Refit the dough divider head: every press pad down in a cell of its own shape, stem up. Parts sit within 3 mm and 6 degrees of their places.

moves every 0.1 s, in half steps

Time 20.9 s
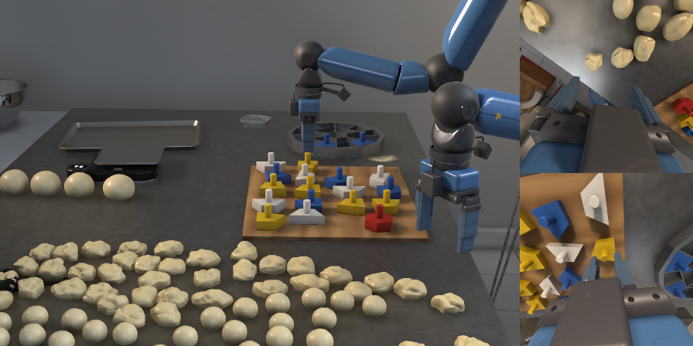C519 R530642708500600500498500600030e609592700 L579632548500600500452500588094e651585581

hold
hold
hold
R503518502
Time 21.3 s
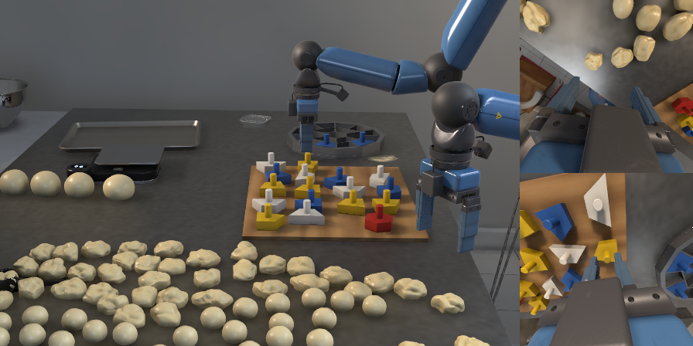C519 R529642707500600500499500600030e608592699 L579632549500600500452500588094e651585581

R506534501498500499500
R504534500
R502526501499500502477
R502516501
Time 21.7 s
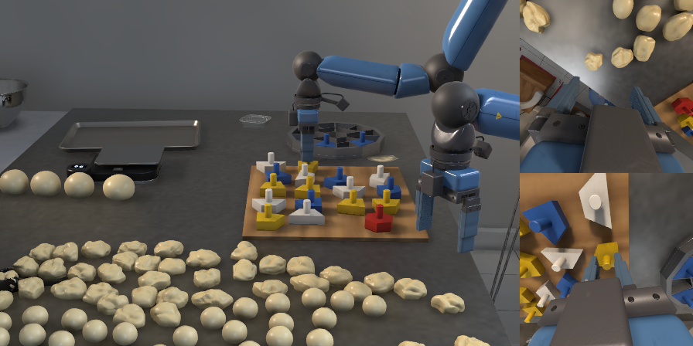C519 R530649708500600499499501600030e610592700 L579632549500600500452500588094e651585581

R500506500
R500502500
hold
hold
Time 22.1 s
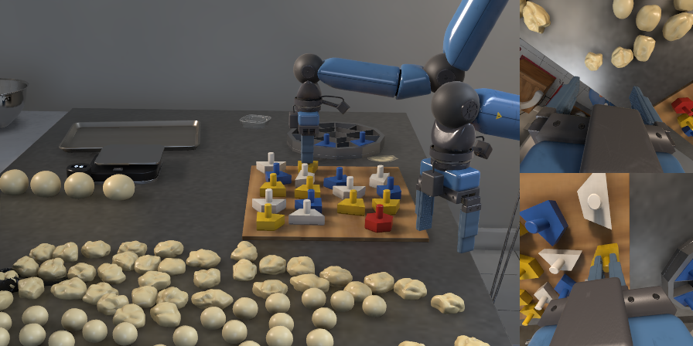C519 R530650708500600499499501600014e610592700 L579632549500600500452500588094e651585581

hold
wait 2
R500472500
R502444501
R507432508
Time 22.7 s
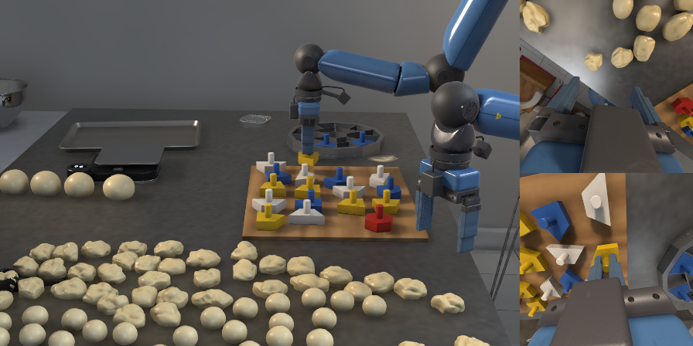C519 R530642708499600499499501600014e610592700 L579632549500600500452500588094e651585581

R518436521
R538458547
R557480571
R569494582501502498500
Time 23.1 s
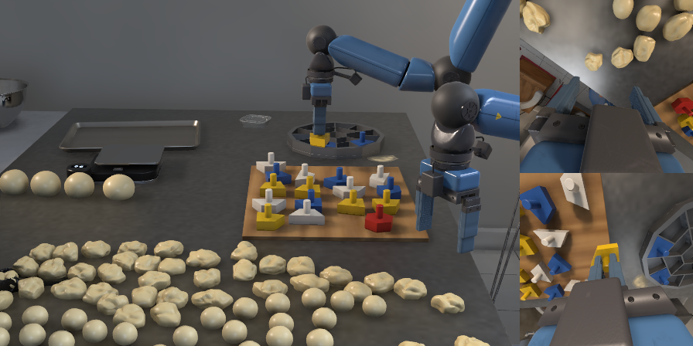C519 R540634720499600499499501600014e614594702 L579632549500600500452500588094e651585581

R570498585
R570500585500502500500
R570500585500502500500
R568500584
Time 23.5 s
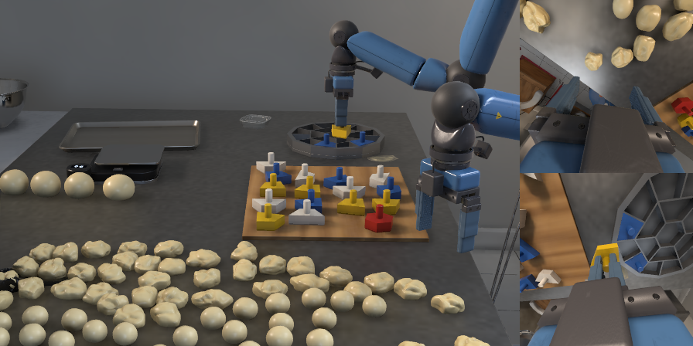C519 R555634739499600499501501600014e624596705 L579632549500600500452500588094e651585581

R568500584501502498500
R570500585
R570500585
R565500580503502499500
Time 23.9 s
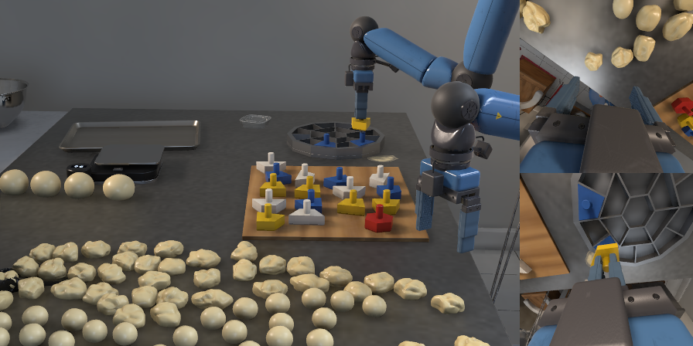C519 R570634757500600499502501600014e629597708 L579632549500600500452500588094e651585581

R557502571
R539512549
R519524527
R506536510
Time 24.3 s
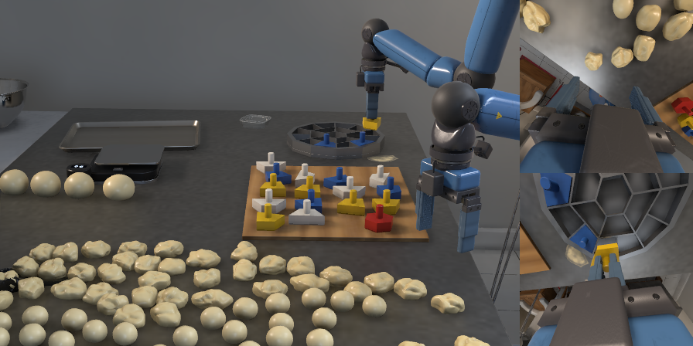C519 R578638766500600500502500600014e631597710 L579632549500600500452500588094e651585581

R501542503
R500530500
R500512500
R500502500
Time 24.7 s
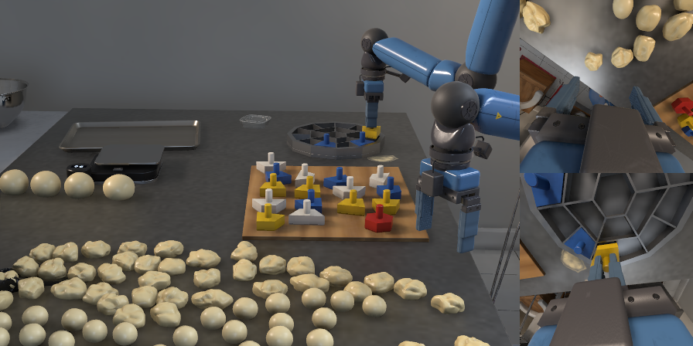C519 R578643767500600500502500600014e632597709 L579632549500600500452500588094e651585581

hold
hold
R500502500500502500500
R498504499
R499506497
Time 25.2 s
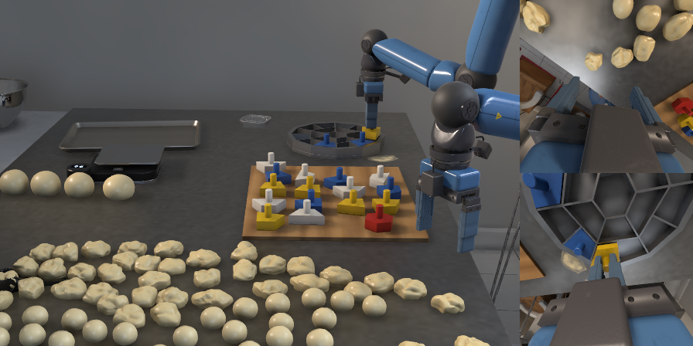C519 R577644766500600500503500600014e632597709 L579632549500600500452500588094e651585581

R501508498
R500510500
R500510500
R500510500
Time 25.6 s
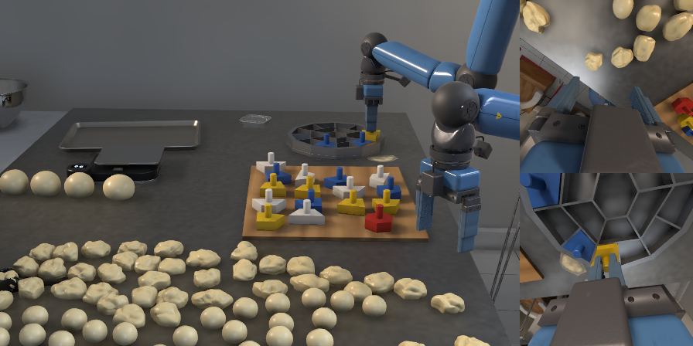C519 R577646766500600500503500600014e632598709 L579632549500600500452500588094e651585581

R500512500
R500510500
R500510500
R500510500500502500516
